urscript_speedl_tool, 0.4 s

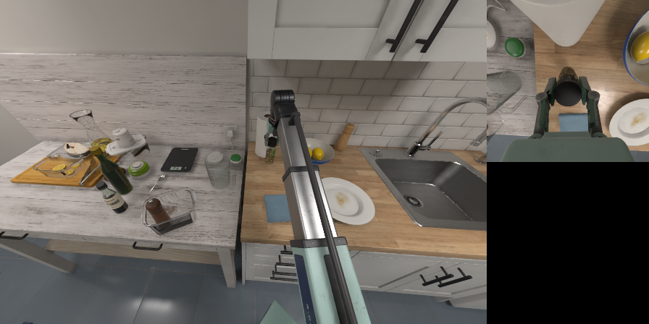R 134 438 633, -1 97 26, 100 0 4, 39. Base. Camera 600, 0 66 75, 100 0 0

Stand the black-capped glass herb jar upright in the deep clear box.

speedl(in_tool([-0.081, -0.101, -0.097, 0.00, 0.00, 0.02]), a=5)
rq_move(255)
set_base([0.000, 0.000, 0.000])
